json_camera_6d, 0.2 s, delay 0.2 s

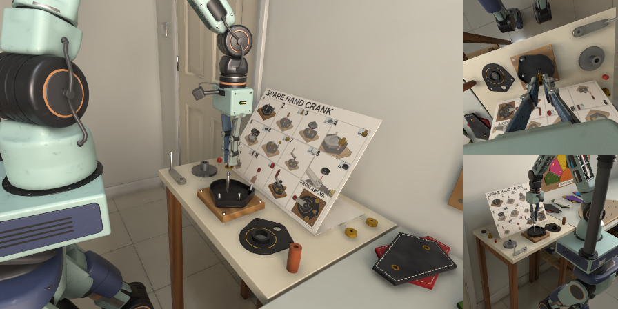R -5 5 720, -4 92 39, -51 -35 79, 13. Base. Camera 416, 5 -92 -39
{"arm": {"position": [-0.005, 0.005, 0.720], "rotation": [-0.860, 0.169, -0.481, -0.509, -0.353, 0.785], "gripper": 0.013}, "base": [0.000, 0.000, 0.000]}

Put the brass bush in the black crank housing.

{"arm": {"position": [-0.005, 0.009, 0.719], "rotation": [-0.860, 0.171, -0.482, -0.510, -0.354, 0.784], "gripper": 0.000}, "base": [0.000, 0.000, 0.000]}
